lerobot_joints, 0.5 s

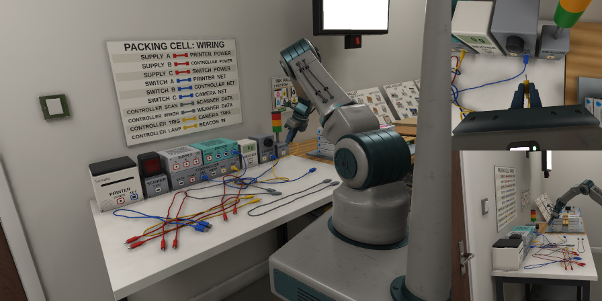R joints 28 49 -34 78 62 54 -83, 571 -454 120, 48 0 -88, -2 -100 -1, 10. Torso joints 480. Base. Camera -139 569 415, 73 -64 -25, -68 -73 -10
{"j1.pos": 28.0, "j2.pos": 49.1, "j3.pos": -34.2, "j4.pos": 78.3, "j5.pos": 61.6, "j6.pos": 53.9, "j7.pos": -83.3, "grip.pos": 9, "t1.pos": 479.9, "forward.pos": 0.0, "left.pos": 0.0, "turn_left.pos": 0.0}

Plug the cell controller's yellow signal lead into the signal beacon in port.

{"j1.pos": 33.6, "j2.pos": 64.4, "j3.pos": -33.3, "j4.pos": 60.6, "j5.pos": 63.9, "j6.pos": 50.1, "j7.pos": -71.2, "grip.pos": 0, "t1.pos": 480.0, "forward.pos": 0.0, "left.pos": 0.0, "turn_left.pos": 0.0}
